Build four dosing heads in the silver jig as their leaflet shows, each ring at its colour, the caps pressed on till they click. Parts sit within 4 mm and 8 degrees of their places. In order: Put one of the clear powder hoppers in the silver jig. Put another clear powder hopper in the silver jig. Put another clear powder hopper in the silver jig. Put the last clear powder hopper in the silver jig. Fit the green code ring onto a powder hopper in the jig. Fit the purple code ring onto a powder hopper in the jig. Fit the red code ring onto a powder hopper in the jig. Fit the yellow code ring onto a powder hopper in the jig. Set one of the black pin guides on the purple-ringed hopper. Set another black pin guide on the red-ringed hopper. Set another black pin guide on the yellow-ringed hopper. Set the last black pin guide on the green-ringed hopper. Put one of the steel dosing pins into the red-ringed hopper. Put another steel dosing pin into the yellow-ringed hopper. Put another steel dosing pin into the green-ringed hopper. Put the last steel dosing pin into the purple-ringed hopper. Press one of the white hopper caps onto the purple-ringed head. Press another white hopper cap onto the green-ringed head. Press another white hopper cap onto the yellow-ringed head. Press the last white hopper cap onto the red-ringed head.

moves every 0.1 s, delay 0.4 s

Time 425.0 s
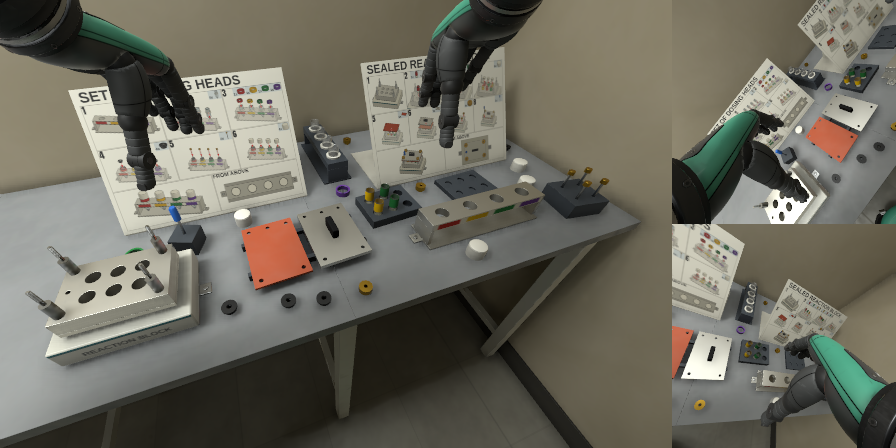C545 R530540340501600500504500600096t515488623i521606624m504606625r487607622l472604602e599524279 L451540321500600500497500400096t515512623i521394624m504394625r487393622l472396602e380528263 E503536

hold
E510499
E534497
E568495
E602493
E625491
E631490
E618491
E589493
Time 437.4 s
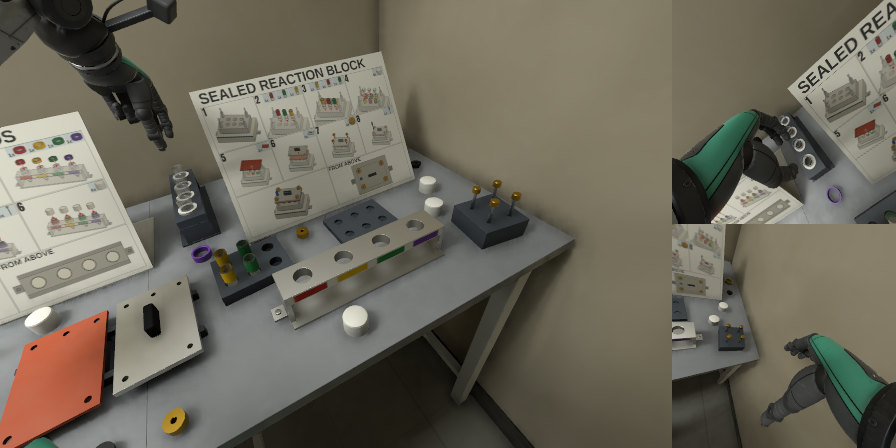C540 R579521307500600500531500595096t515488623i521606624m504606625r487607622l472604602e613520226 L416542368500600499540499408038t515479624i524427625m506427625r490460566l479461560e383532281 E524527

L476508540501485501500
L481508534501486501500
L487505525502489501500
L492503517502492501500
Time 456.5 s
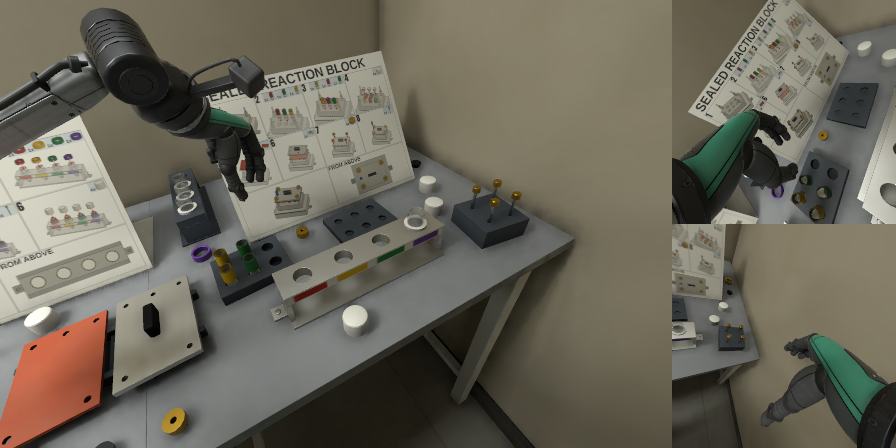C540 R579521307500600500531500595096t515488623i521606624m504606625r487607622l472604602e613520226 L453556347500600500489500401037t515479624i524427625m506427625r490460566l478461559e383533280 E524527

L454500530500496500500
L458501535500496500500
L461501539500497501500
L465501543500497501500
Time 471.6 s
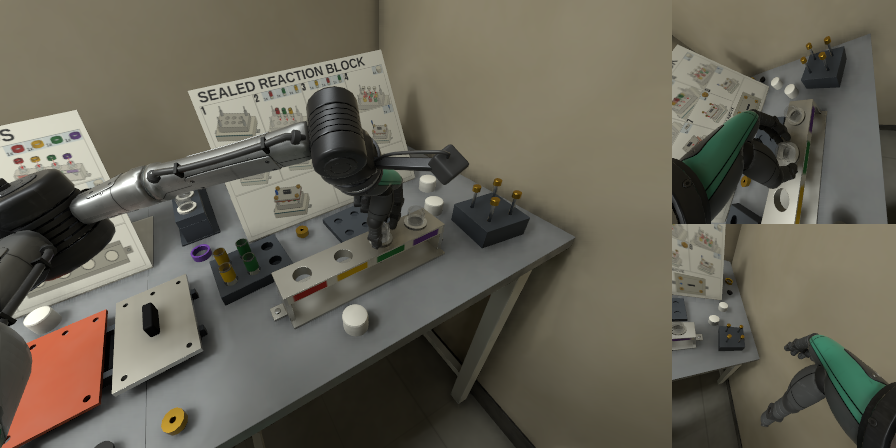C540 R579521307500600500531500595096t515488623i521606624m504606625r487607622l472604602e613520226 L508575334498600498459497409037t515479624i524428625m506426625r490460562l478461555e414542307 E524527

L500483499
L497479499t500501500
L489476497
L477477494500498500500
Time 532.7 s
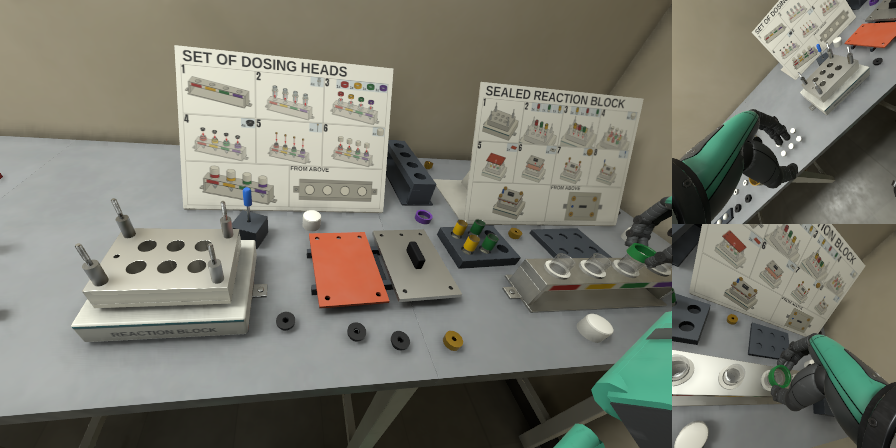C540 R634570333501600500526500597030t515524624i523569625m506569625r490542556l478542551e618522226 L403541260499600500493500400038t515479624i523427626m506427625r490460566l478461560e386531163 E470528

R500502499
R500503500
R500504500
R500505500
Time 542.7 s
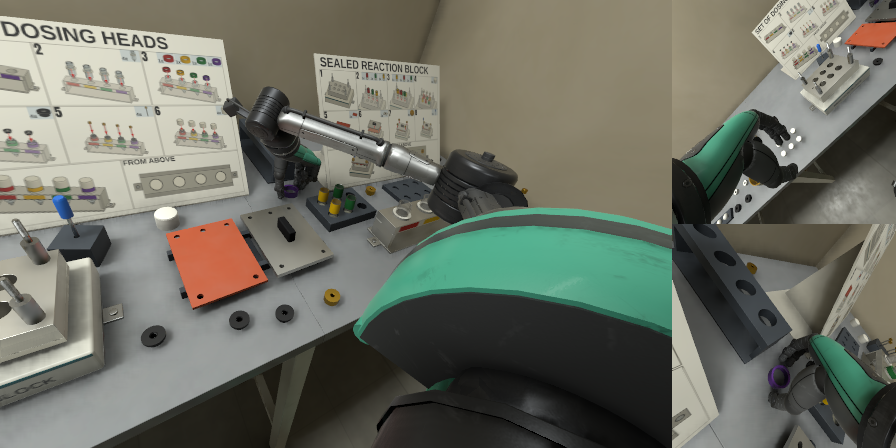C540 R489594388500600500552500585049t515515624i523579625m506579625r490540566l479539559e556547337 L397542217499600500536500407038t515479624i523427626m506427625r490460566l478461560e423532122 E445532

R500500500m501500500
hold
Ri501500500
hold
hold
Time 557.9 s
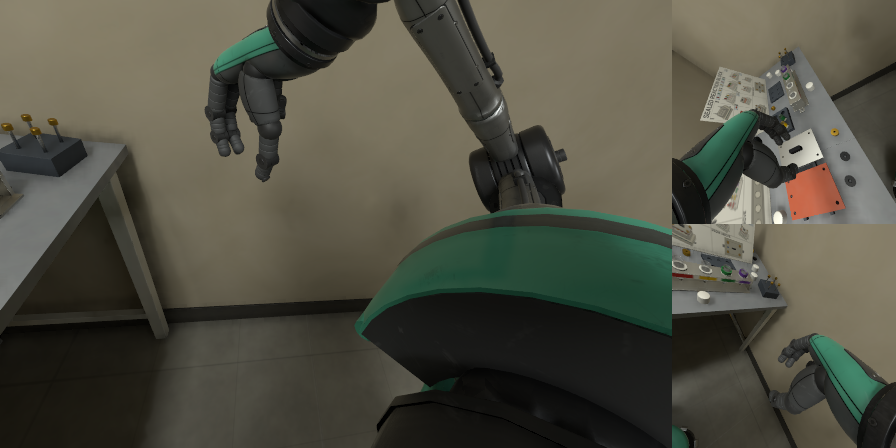C540 R480541321499600500428500569046t515516624i524577625m506577625r490540566l479539559e565536334 L397535217499600500536500407038t515479624i523427626m506427625r490460566l478461560e420531125 E445532

B517486500
B524480500
B529475500
B534471501
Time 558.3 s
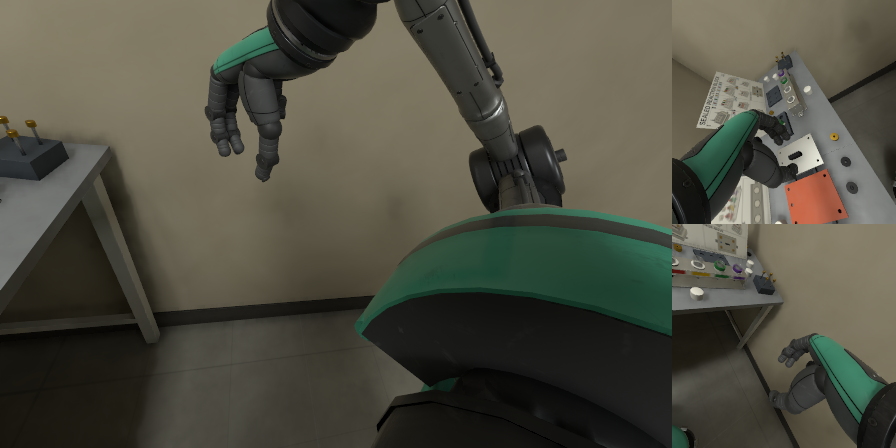C539 R480541322499600500428500569046t515516624i524577625m506577625r490540566l479539559e565536335 L397536217499600500536500407038t515479624i523427626m506427625r490460566l478461560e420531126 E445532

B538468500
B542465500
B544462500
B546461501
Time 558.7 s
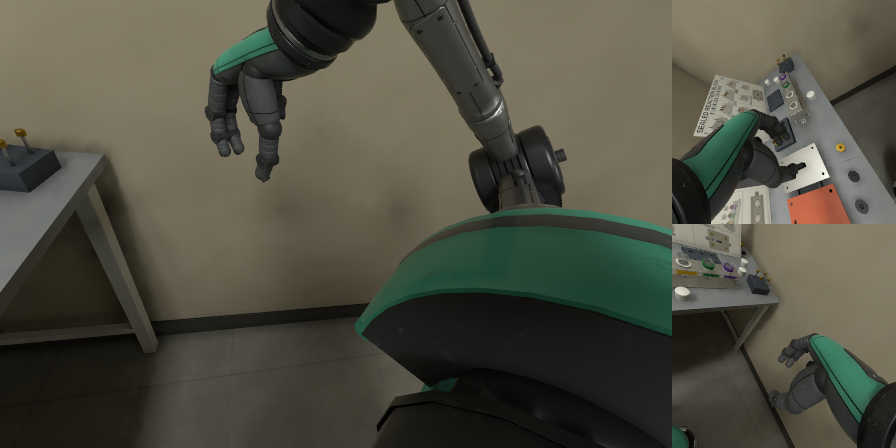C540 R480541321500600500428500569046t515516624i524577625m506577625r490540566l479539559e565536335 L397536217499600500536500407038t515479624i523427626m506427625r490460566l478461560e420531125 E445532

B546461500
B546462500
B544463500
B541465500
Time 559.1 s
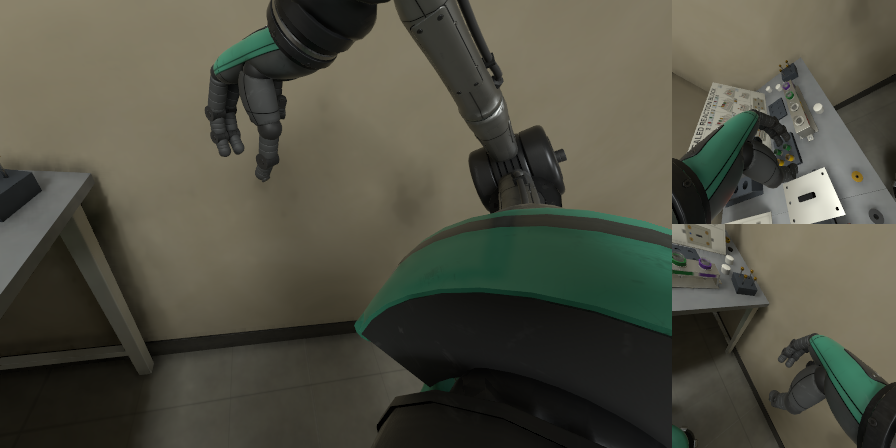C540 R480541321500600500428500569046t515516624i524577625m506577625r490540566l479539559e565536335 L397536217499600500536500407038t515479624i523427626m506427625r490460566l478461560e420531125 E445532

B537468500
B533472500
B528476500
B522481500
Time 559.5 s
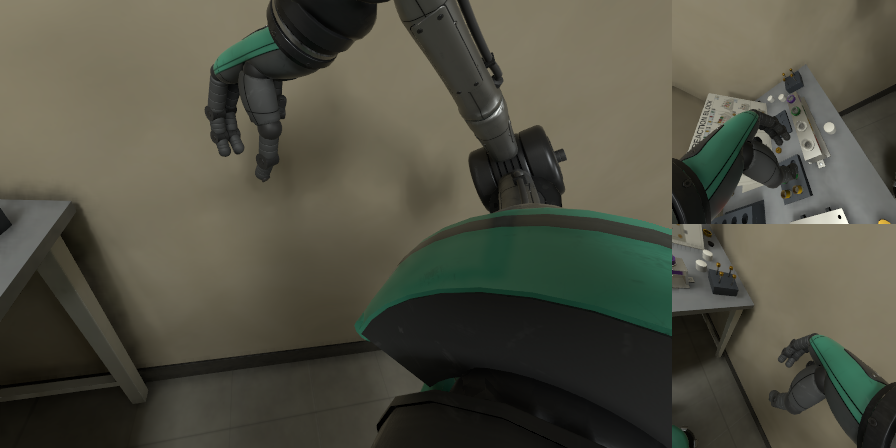C540 R480541321500600500428500569046t515516624i524577625m506577625r490540566l479539559e566536334 L397535217499600500536500407038t515479624i523427626m506427625r490460566l478461560e420531125 E445532

B516487500
B509493500
hold
hold
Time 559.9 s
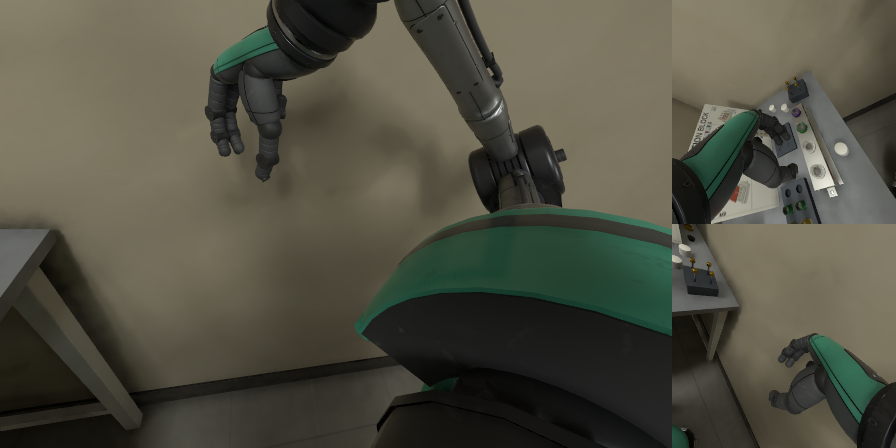C540 R480541321500600499428500569046t515516624i524577625m506577625r490540566l479539559e566536334 L397535217499600499536500407038t515479624i523427626m506427625r490460566l478461560e420531125 E445532

B501501500
R500500500 B502502500
B503503500
B503504500
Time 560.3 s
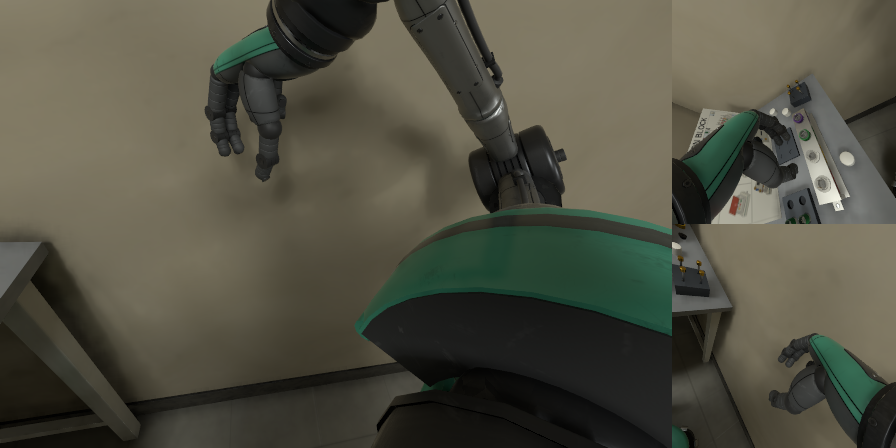C540 R480541321500600499428500569046t515516624i524577625m506577625r490540566l479539559e566536334 L397536217500600499536500407038t515479624i523427626m506427625r490460566l478461560e420531125 E445532

B503505500
B504505500
B505506500
B505506500
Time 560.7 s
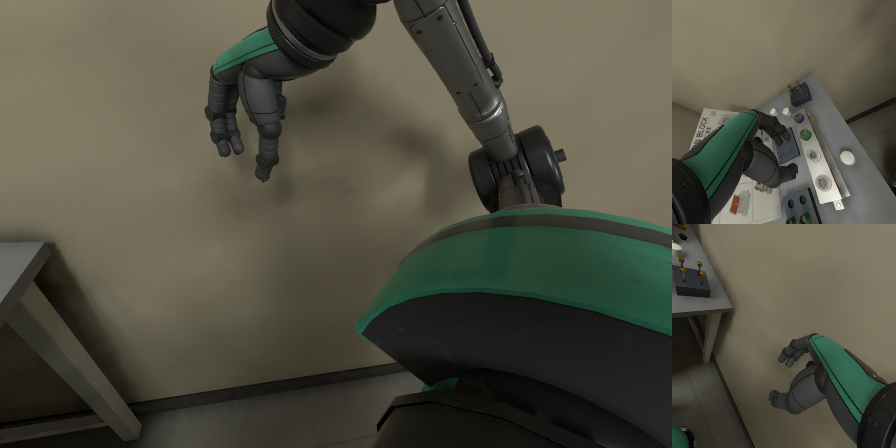C540 R480541321500600500428500569046t515516624i524577625m506577625r490540566l479539559e565536334 L397536217499600500536500407038t515479624i523427626m506427625r490460566l478461560e420531125 E445532

B505507500
B506507500
B507508500
B507508500
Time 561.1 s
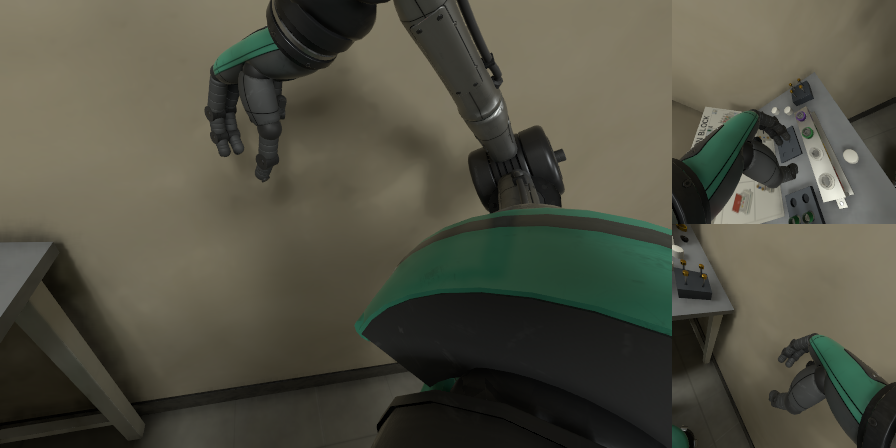C540 R480541321499600500428500569046t515516624i524577625m506577625r490540566l479539559e565536335 L397535217499600500536500407038t515479624i523427626m506427625r490460566l478461560e420531125 E445532

B507508500
B507508500
B507509500
B508509500
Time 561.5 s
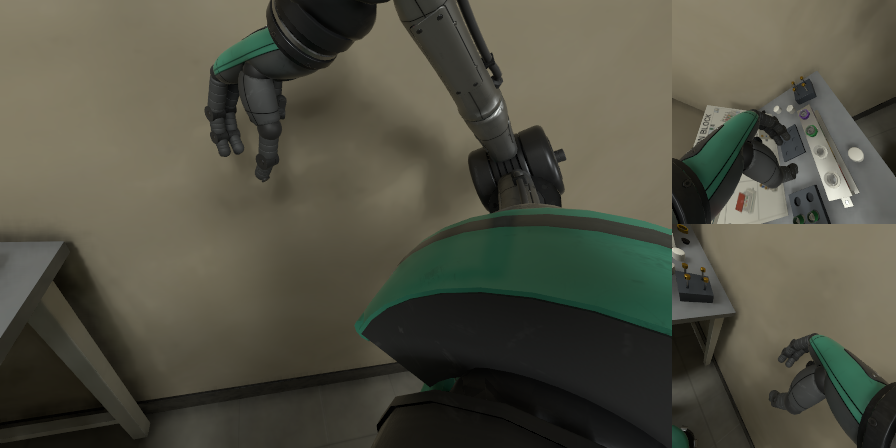C540 R480541321500600500428500569046t515516624i524577625m506577625r490540566l479539559e565536335 L397535217499600500536500407038t515479624i523427626m506427625r490460566l478461560e420531125 E445532

B508509500
B508509500
B507509500
B507509500
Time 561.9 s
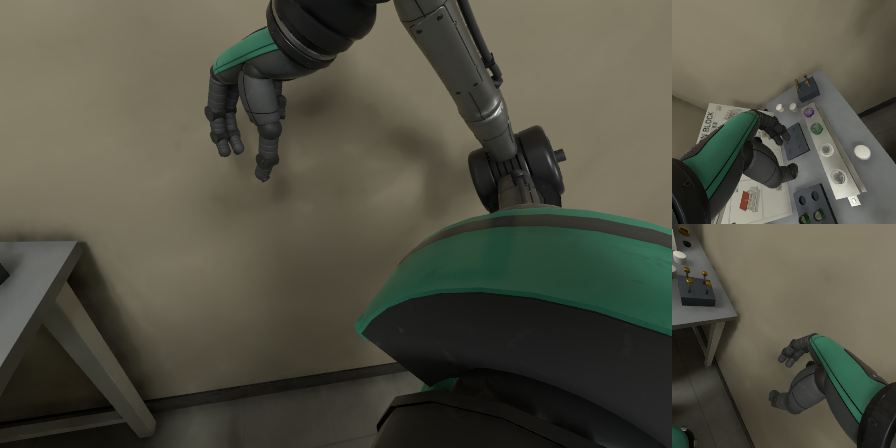C540 R480541321500600500428500569046t515516624i524577625m506577625r490540566l479539559e565536334 L397535217499600500536500407038t515479624i523427626m506427625r490460566l478461560e420531125 E445532

B507508500
B507508500
B507508500
B506508500
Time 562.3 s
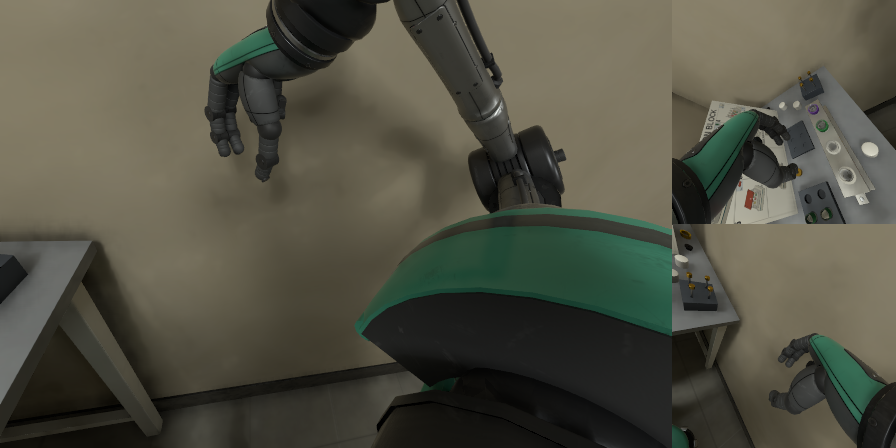C540 R480541321500600500428500569046t515516624i524577625m506577625r490540566l479539559e565536334 L397536217499600500536500407038t515479624i523427626m506427625r490460566l478461560e420531125 E445532

B506507500
B505506500
B505505500
B504505500
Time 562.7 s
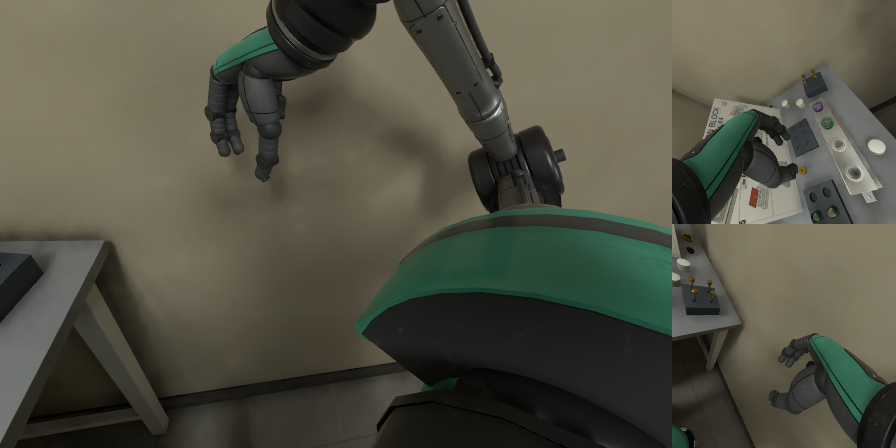C540 R480541321500600500428500569046t515516624i524577625m506577625r490540566l479539559e565536334 L397535217499600500536500407038t515479624i523427626m506427625r490460566l478461560e420531125 E445532

B504505500
B503504500
B502503500
B502502500
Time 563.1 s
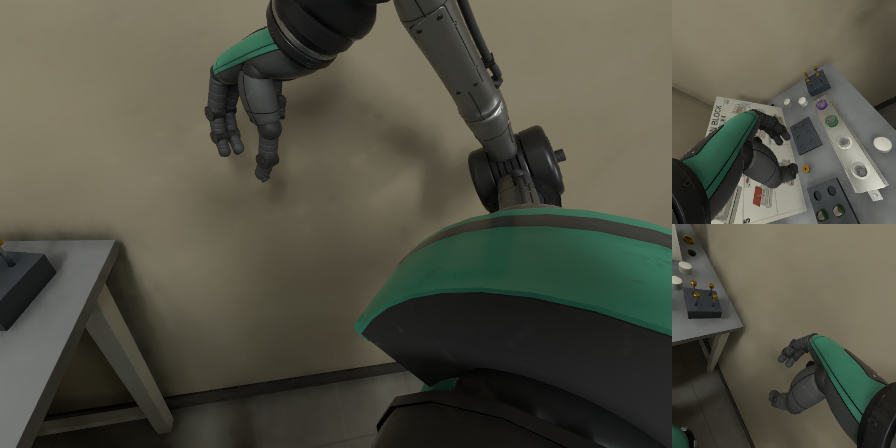C540 R480541321500600500428500569046t515516624i524577625m506577625r490540566l479539559e565536334 L397536217499600500536500407038t515479624i523427626m506427625r490460566l478461560e420531125 E445532

hold
hold
hold
hold
